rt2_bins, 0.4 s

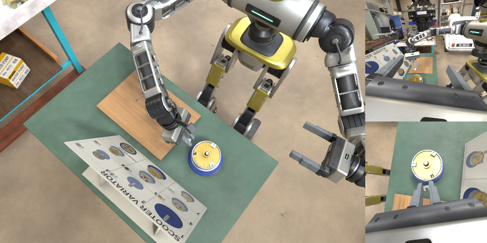R 508 5 101, -11 49 -87, 97 23 0, 16. L 402 283 307, 1 -100 -7, -96 1 -30, 110. Base. Camera 794 141 1002, -34 -20 -92, -56 83 3

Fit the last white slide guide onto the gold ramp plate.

0 136 152 123 128 128 168 228 128 128 128 128 128 128 0 128 128 128
